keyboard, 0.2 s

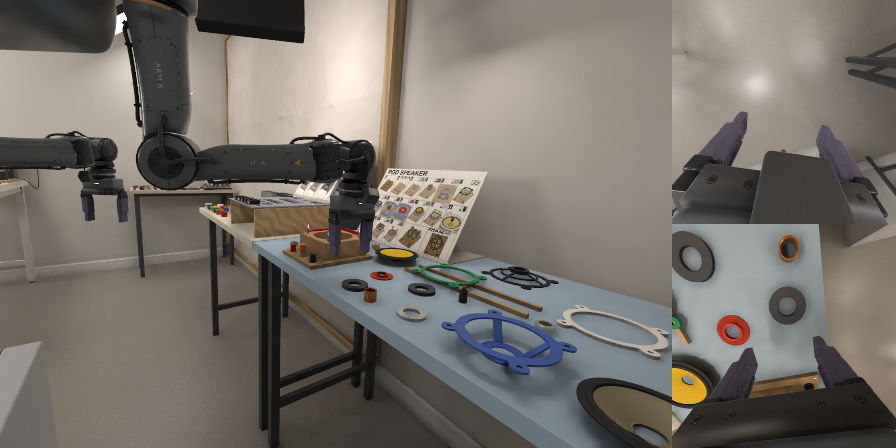R 40 180 685, -1 100 1, -84 0 -54, 74. L -714 181 946, 0 100 0, 100 0 -1, 94. Camera 1055, 1 18 98, 100 -4 0

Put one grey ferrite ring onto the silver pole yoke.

R> d6 f15 s30
